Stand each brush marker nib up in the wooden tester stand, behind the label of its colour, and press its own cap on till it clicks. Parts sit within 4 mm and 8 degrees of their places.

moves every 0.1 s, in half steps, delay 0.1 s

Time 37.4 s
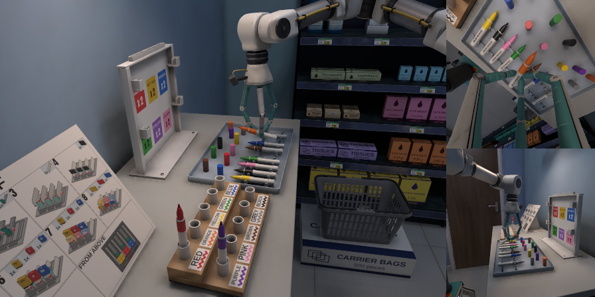C528 R521600465504600491495509599009t500483700i506505698m494505698e603513504

R463482407475468531500
R464484409475468531500
R461482408474466534500
R462482410474466534500e502520506
R462484410474466534500e498516504
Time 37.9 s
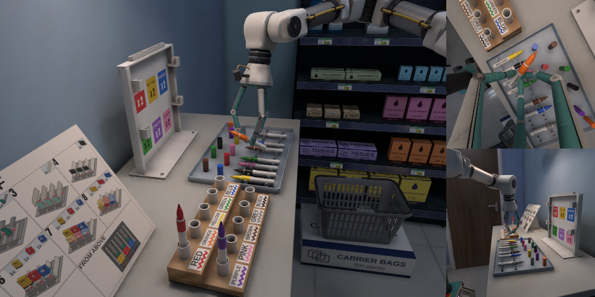C528 R512597445487595473469522593009t500483700i506505698m493505698e604516505

R461484408476466533500t500518494i497488497m503488497e490518499
R461486408476466533500
R461486408476468533500
R460486409476468533500
R460486409476468533500
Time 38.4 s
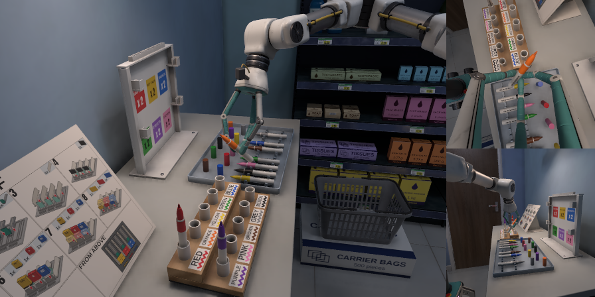C528 R503593426475585453443526578009t500483700i506505698m493505698e602519504

R457486409476466533500e467534490
R457486409474466534500e462538486
R457486409473466532500
R457488409475466531500
R457488409476468533500
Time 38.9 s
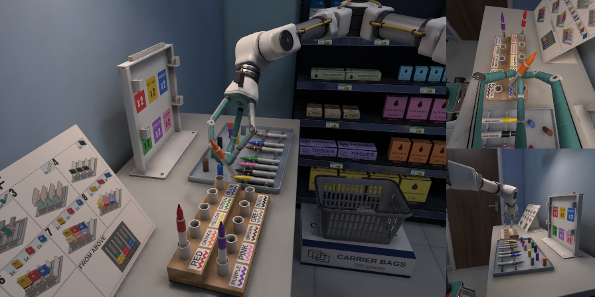C528 R494590406471569433422523558009t500483700i506505698m493505698e594526502

R456486407476468533500
R456486407474468534500
R456486407476468533500e441576457
R456488407476466533500e437578448
R459494412478468531500e438578442
